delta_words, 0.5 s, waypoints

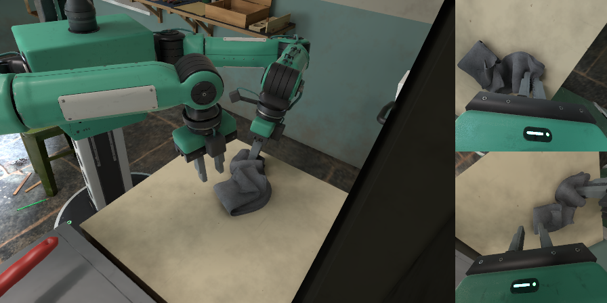R -7 429 465, 13 99 6, 82 -14 56, 30. L 96 498 592, -20 97 -14, 36 21 91, 7. Base. Camera 1399, 4 63 78, 100 -6 0

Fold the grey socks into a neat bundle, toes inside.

R right 22 down 24 away 9 tipaway 1 cw 4 close 19 L right 0 close 1 B500500500
